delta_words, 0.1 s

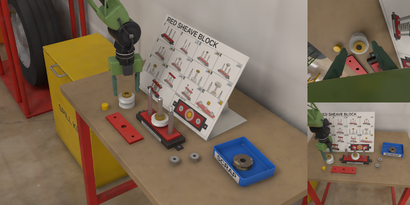R -94 800 1228, 0 100 0, 96 0 28, 69. Base. Camera 857, 0 57 82, 100 -1 0

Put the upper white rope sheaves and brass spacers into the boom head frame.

R down 32 B500500500
